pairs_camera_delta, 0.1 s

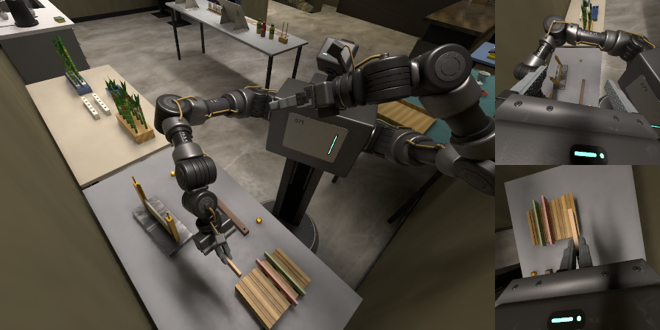R -63 275 691, 30 86 41, -72 48 -50, 7. L 101 -146 566, -73 3 68, 66 -23 71, 110. Base. Camera 944, 6 -67 -74

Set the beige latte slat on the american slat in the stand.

R: position x=-39 y=-45 z=-3 rotation rx=+0.4 ry=-0.4 rz=-0.5 grip=-7 | L: position x=+0 y=+0 z=+0 | base forward=+0 left=+0 turn_left=+0.0
